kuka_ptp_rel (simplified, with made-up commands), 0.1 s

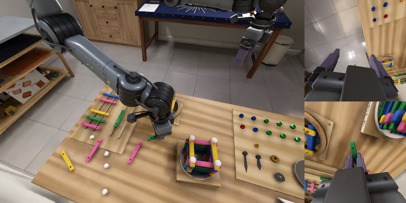R joints 22 0 -10 57 -21 -78 -33, 533 -166 65, 0 0 -100, 89 -46 0, 13. L joints 29 1 1 71 3 -100 -5, 594 269 220, 0 0 -100, 0 -100 0, 94. Torso joints 633. Base. Camera 705 -351 556, -48 44 -76, 70 71 -3

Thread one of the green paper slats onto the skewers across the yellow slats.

R: PTP_REL {A1 -2.35, A2 -1.14, A3 -1.16, A4 5.40, A5 2.32, A6 -3.28, A7 4.02}
R: GRIP(10.2)
L: PTP_REL {A1 0.05, A2 0.00, A3 0.00, A4 -0.06, A5 0.00, A6 0.02, A7 0.00}
